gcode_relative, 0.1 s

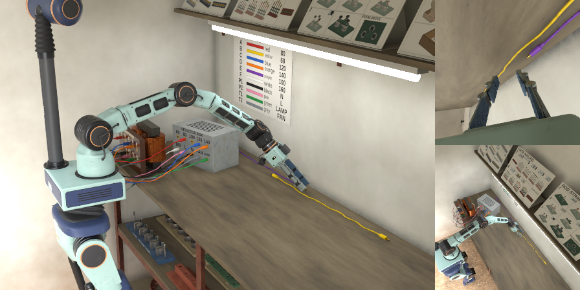R 816 -138 60, 48 -51 -72, 72 69 -1, 49. Base. Camera -510 -1988 966, 43 84 -31, 89 -46 -1

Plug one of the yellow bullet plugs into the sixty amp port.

G91 G1 X5.2 Y-4.7 Z-8.0
